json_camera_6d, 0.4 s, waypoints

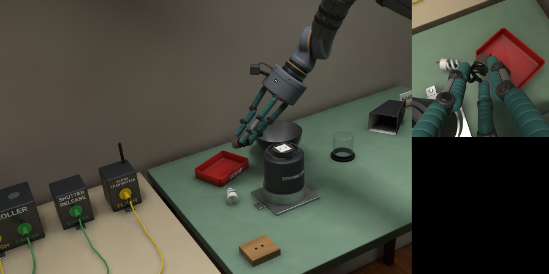R 102 -1 1311, -57 78 26, -62 -62 49, 29. Camera 1538, -10 -89 -45
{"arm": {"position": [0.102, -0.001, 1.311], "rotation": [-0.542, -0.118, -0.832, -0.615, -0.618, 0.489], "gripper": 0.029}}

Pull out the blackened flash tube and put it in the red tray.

{"arm": {"position": [0.064, 0.025, 1.371], "rotation": [0.003, 0.362, -0.932, -0.813, -0.542, -0.213], "gripper": 0.021}}
